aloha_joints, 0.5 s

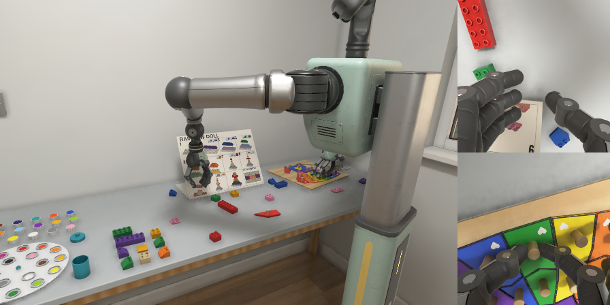R joints 76 88 -113 104 -50 -4 29, 340 -506 36, 4 9 -100, 29 95 10, 7, tips 0 -14 145, 23 82 143, 0 11 147, -23 81 143. L joints 87 35 -107 86 -69 2 36, 560 205 111, -2 -6 -100, 26 96 -7, 24, tips 0 22 145, 23 -20 146, 0 -20 147, -23 -20 147. Torso joints 783. Base. Camera -341 912 608, 68 -67 -30, -69 -72 3
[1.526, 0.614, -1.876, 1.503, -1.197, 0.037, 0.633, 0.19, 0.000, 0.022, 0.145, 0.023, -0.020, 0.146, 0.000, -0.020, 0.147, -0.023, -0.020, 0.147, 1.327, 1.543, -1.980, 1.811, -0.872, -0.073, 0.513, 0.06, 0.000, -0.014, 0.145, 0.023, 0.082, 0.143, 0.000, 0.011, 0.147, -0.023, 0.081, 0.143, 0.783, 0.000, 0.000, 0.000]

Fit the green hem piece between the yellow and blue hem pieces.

[1.526, 0.614, -1.876, 1.503, -1.197, 0.037, 0.633, 0.19, 0.000, 0.021, 0.145, 0.023, -0.020, 0.146, 0.000, -0.020, 0.147, -0.023, -0.019, 0.146, 1.326, 1.544, -1.980, 1.811, -0.871, -0.074, 0.513, 0.20, 0.000, -0.022, 0.145, 0.023, 0.094, 0.136, 0.000, 0.020, 0.147, -0.023, 0.095, 0.135, 0.783, 0.000, 0.000, 0.000]
